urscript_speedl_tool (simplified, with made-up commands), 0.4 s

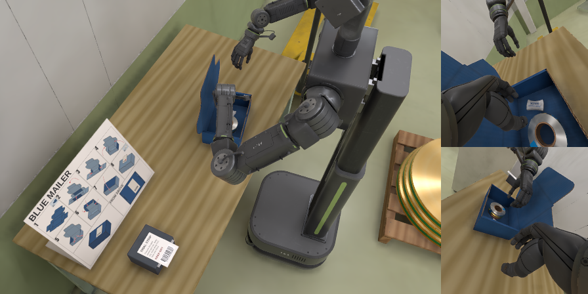R 108 1191 1218, -3 100 -4, -66 -5 -75, 38, tips 13 14 105, 18 65 105, 4 65 106, -11 65 102, -23 67 91. L 39 1201 1015, 5 100 4, 7 4 -100, 38, tips 13 -14 104, 18 -65 105, 3 -64 105, -10 -65 102, -23 -66 92. Base. Camera 1328, 1 83 55, 100 -1 0

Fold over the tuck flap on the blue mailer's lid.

right: speedl(in_tool([-0.006, -0.001, 0.003, 0.00, 0.01, 0.00]), a=5)
right: rq_move(134)
right: set_thumb([0.000, 0.000, 0.000])
right: set_index([0.000, 0.000, 0.000])
right: set_middle([0.000, 0.000, 0.000])
right: set_ring([0.000, 0.000, 0.000])
right: set_little([0.000, 0.000, 0.000])
left: speedl(in_tool([-0.003, -0.003, 0.002, 0.00, 0.00, 0.00]), a=5)
left: rq_move(133)
left: set_thumb([0.000, 0.000, 0.000])
left: set_index([0.000, 0.000, 0.000])
left: set_middle([0.000, 0.000, 0.000])
left: set_ring([0.000, 0.000, 0.000])
left: set_little([0.000, 0.000, 0.000])
set_base([-0.031, 0.019, 0.030])
